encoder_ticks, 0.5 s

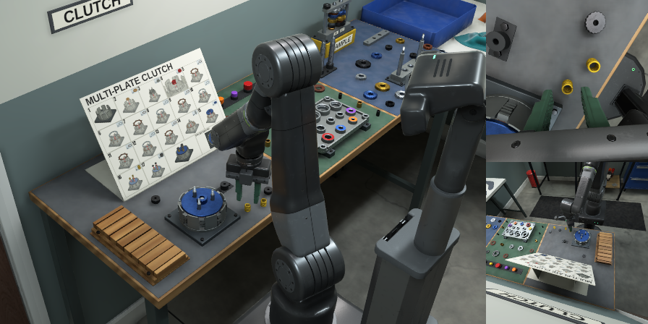R joints 16 24 111 0 44 43, 377 -158 911, 0 0 -100, -86 -51 0, 35. Torso joints 434. Base. Camera -395 713 1945, 53 -58 -62, -73 -69 2
2229,2325,3314,2049,2554,2541,35,434,0,0,2048

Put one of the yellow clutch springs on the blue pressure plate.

2228,2342,3321,2047,2530,2543,35,434,0,0,2048
